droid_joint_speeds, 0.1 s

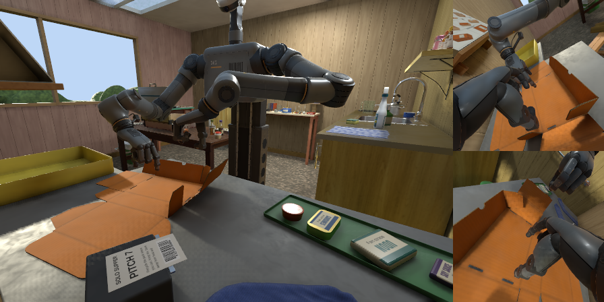R joints 30 27 -28 93 70 -84 -56, 538 -79 91, 0 0 -100, -9 100 0, 51, tips 17 1 124, 28 92 125, 6 44 75, -13 41 66. L joints 30 61 -40 121 85 -52 -27, 491 83 172, 4 -16 -99, -23 96 -16, 27, tips 17 -17 107, 27 -76 109, 6 -44 75, -13 -40 66. Torso joints 722. Base. Camera 964 526 339, -82 -51 -27, -53 85 1

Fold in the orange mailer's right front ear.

[-0.13, 0.05, 0.05, 0.17, -0.02, 0.03, 0.08, 0.48, -0.001, 0.015, -0.005, -0.001, -0.023, -0.008, 0.000, 0.000, 0.000, 0.000, 0.000, 0.000, 0.13, -0.08, -0.12, -0.02, -0.17, -0.10, 0.17, 0.70, 0.001, 0.029, 0.025, 0.002, -0.030, 0.025, 0.000, 0.000, 0.000, 0.000, 0.000, 0.000, 0.000, 0.000, 0.000, 0.00]
